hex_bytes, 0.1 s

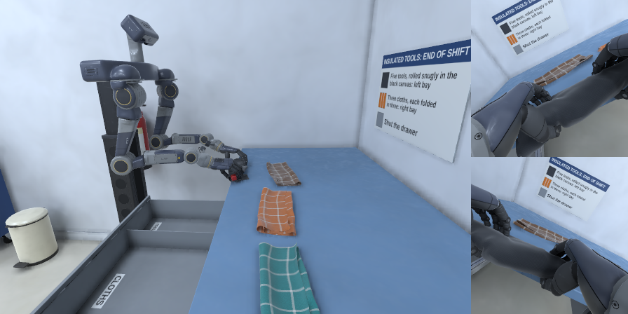R -21 454 1143, 45 87 21, 89 -44 -10, 33, tips 15 24 124, 21 73 125, 4 72 125, -12 69 122, -27 72 109. L -3 453 1283, 34 89 -29, -92 39 10, 55, tips 16 -15 124, 21 -84 126, 4 -86 125, -13 -88 121, -27 -81 109. Base. Camera 1282, -1 30 95, 100 4 0

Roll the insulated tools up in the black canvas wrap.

7FE7F78077F68047F1D4B8027CE80880081680B8008008008007EA80080080080080180A7FF8117FE80898A800800800800800800800800800800800800800800800800800800
